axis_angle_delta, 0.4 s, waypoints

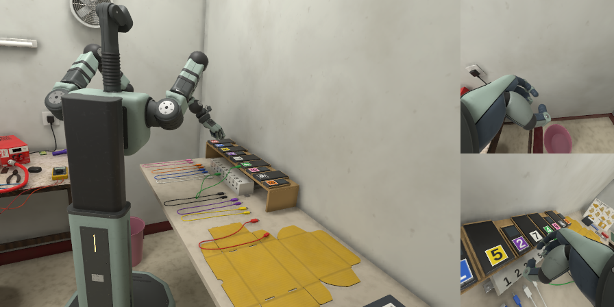R 418 -386 192, 29 -22 -93, -59 -81 0, 15, tips 14 20 91, 14 59 91, 5 36 62, -8 34 56. L 596 134 201, 41 -29 -87, -57 -82 0, 11, tips 15 -23 90, 14 -56 91, 6 -36 62, -8 -34 55. Base. Camera -1074 -507 647, 94 3 -33, 6 -100 8

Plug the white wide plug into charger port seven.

right position: 0.2 -0.3 -0.1; rotation: 0.41 0.63 0.66 0.2; gripper: 1.5; thumb: 0.0 0.0 0.0; index: 0.0 0.0 0.0; middle: 0.0 0.0 0.0; ring: 0.0 0.0 0.0
left position: 0.2 -0.2 -0.1; rotation: 0.80 0.60 -0.01 0.2; gripper: 1.1; thumb: 0.0 0.1 0.0; index: 0.0 0.1 0.0; middle: 0.0 0.0 0.0; ring: 0.0 0.0 0.0
base: -2.4 2.4 -0.1
